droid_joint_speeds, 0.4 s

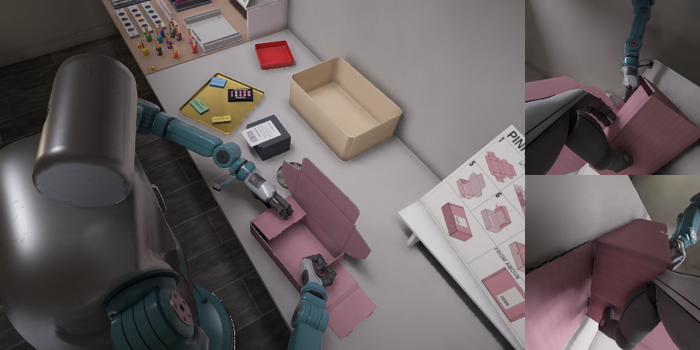R joints 26 51 -56 102 61 -6 -93, 499 -175 39, 89 8 -45, -12 99 -6, 0, tips 20 35 108, 20 48 107, 6 45 62. L joints 37 39 -63 103 82 -18 -51, 447 20 75, 33 -46 -83, -20 82 -53, 57, tips 15 -12 125, 21 -84 125, 4 -83 125. Torso joints 304. Base. Camera 135 -437 1030, 28 51 -81, 88 -48 1

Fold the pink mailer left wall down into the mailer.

[0.00, 0.00, 0.00, 0.01, 0.01, 0.00, -0.01, 1.00, 0.000, 0.000, 0.000, 0.000, 0.000, 0.000, 0.000, 0.000, 0.000, -0.13, -0.17, 0.14, 0.18, -1.37, -0.38, 0.99, 0.55, -0.001, 0.014, 0.000, 0.000, -0.002, 0.000, 0.000, 0.004, 0.000, -0.002, 0.000, 0.000, 0.000]
